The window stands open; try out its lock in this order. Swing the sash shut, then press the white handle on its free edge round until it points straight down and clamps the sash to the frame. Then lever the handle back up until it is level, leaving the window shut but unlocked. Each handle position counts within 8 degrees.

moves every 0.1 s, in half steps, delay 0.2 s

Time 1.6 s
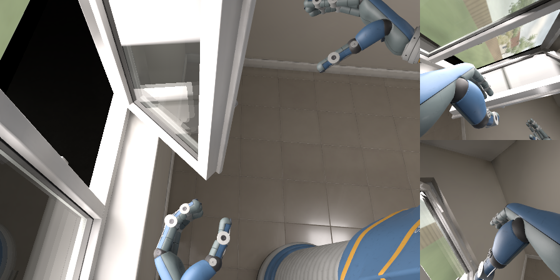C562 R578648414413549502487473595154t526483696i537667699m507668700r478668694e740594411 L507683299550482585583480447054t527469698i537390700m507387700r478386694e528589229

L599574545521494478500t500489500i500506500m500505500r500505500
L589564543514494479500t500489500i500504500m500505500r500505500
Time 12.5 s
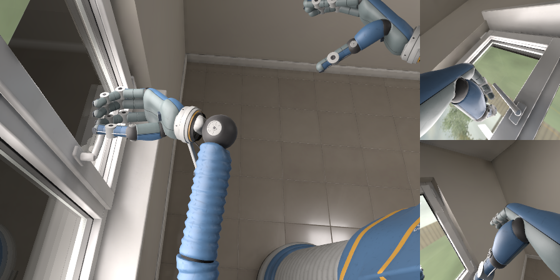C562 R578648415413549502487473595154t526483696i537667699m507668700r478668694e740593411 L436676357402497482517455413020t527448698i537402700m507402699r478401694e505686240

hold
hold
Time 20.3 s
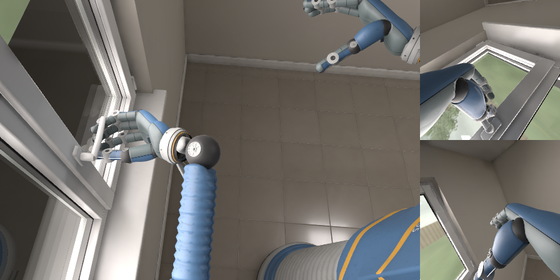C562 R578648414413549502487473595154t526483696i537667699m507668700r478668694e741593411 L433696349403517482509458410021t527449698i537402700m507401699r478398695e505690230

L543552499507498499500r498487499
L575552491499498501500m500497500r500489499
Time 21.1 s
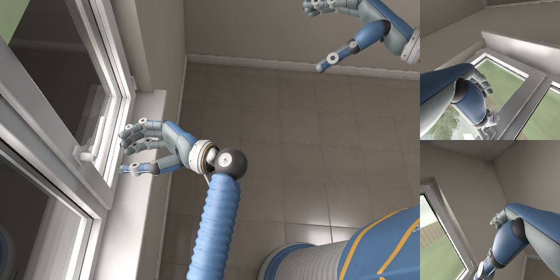C562 R578648414413549502487473595154t526483696i537667699m507668700r478668694e740593411 L452706346403515482511458410060t526469698i537382700m507382699r478380694e507696227

L567498490490496501500
L540498493
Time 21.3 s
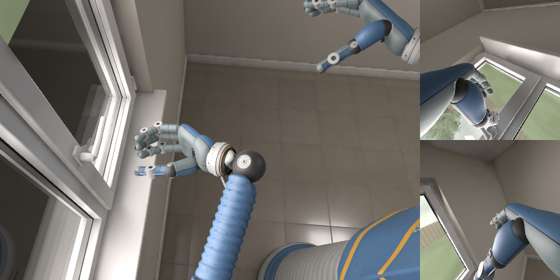C562 R578648414413549502487473595154t526483696i537667699m507668700r478668694e740593411 L463706344402513482510455411060t526469698i537382700m507382699r478381694e507697229

hold
L507496496
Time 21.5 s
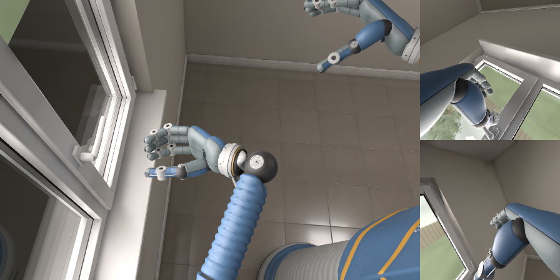C562 R578648414413549502487473595154t526483696i537667699m507668700r478668694e740593411 L469706343402512481511453412060t526469698i537382700m507382699r478381694e507698231

hold
L504496499500498500500
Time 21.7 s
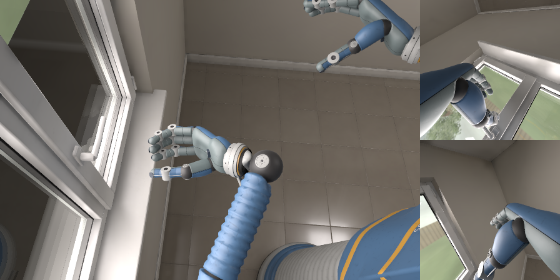C562 R578648414413549502487473595154t526483696i537667699m507668700r478668694e740593411 L471706343403511481512451413060t526469698i537382700m507382699r478381694e508698232

hold
hold
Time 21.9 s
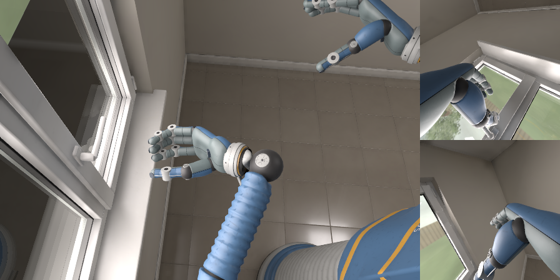C562 R578648414413549502487473595154t526483696i537667699m507668700r478668694e740593411 L471706343403511480512451414060t526469698i537382700m507382699r478381694e508698233

hold
hold
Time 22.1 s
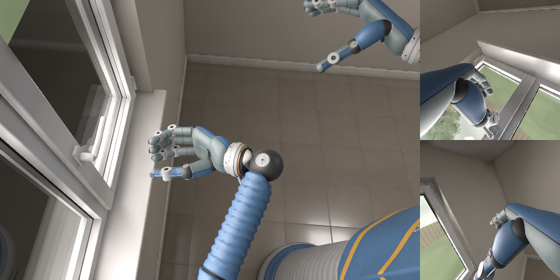C562 R578648414413549502487473595154t526483696i537667699m507668700r478668694e740593411 L471706343403511480512451414060t526469698i537382700m507382699r478381694e508698233

hold
hold
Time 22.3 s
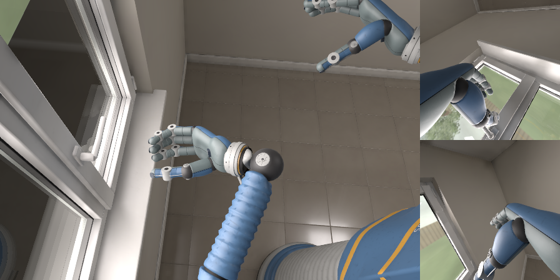C562 R578648414413549502487473595154t526483696i537667699m507668700r478668694e740593411 L471706343403511479513451414060t526469698i537382700m507382699r478381694e508698234

hold
hold
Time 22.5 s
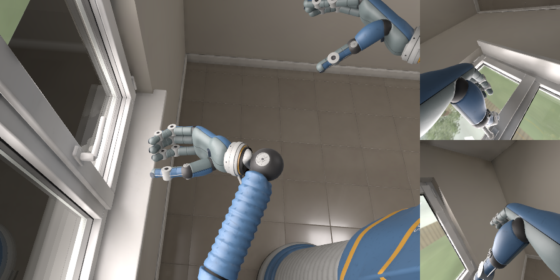C562 R578648414413549502487473595154t526483696i537667699m507668700r478668694e740593411 L471706343403511479513451414060t526469698i537382700m507382699r478381694e508698234

hold
hold
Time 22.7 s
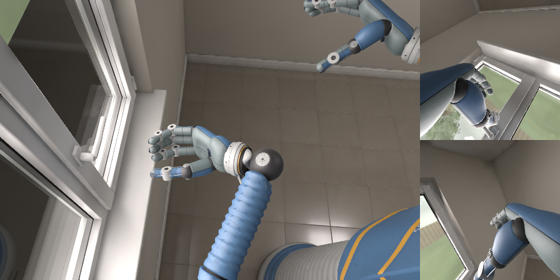C562 R578648414413549502487473595154t526483696i537667699m507668700r478668694e740593411 L471706343403511479513451414060t526469698i537382700m507382699r478381694e508698234

hold
hold
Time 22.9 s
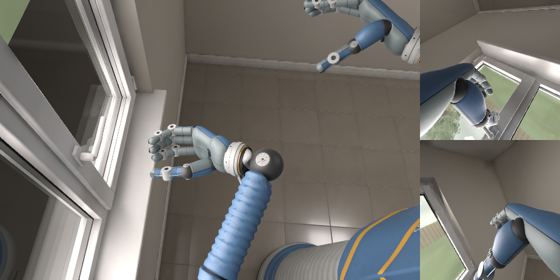C562 R578648414413549502487473595154t526483696i537667699m507668700r478668694e740593411 L471706343403511479513451414060t526469698i537382700m507382699r478381694e508698234

done
